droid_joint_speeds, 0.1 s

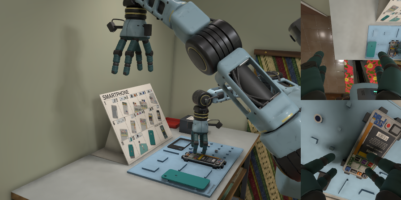R joints 111 61 -120 108 -83 76 106, 455 -283 42, -1 0 -100, -45 90 1, 61, tips 19 -39 122, 19 39 122, -19 39 122, -19 -39 122. L joints 138 6 -126 34 -41 115 -67, 522 152 410, 0 0 -100, 0 -100 0, 112, tips 19 66 131, 19 -66 131, -19 -66 131, -19 66 131. Torso joints 600. Base. Camera 80 869 497, 46 -86 -21, -88 -48 5

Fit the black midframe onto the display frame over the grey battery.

[-0.28, -0.30, 0.18, -1.05, 0.21, 0.06, -2.30, 0.45, 0.000, 0.000, 0.000, 0.000, 0.000, 0.000, 0.000, 0.000, 0.000, 0.000, 0.000, 0.000, 0.00, 0.00, 0.00, -0.01, 0.00, 0.00, 0.00, 0.00, 0.000, 0.000, 0.000, 0.000, 0.000, 0.000, 0.000, 0.000, 0.000, 0.000, 0.000, 0.000, 0.000, 0.000, 0.000, 0.00]
